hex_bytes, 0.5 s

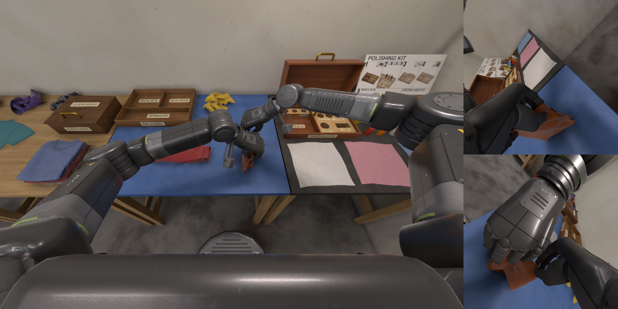R 75 477 437, 0 98 19, -100 0 -2, 1, tips 15 39 124, 21 57 125, 5 54 126, -13 49 122, -28 51 110. L 74 501 345, -1 98 22, -100 0 -2, 0, tips 17 -42 123, 22 -58 126, 4 -55 125, -12 -50 122, -28 -52 109. Base. Head 0 54. Camera 623, 0 82 58, 100 0 0

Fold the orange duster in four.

800800800800800800FFF8008008008008008008008008008008008008008008007FC7FA8007FF7F3800FFF800800800800800800800800800800800800800800800800800800800800
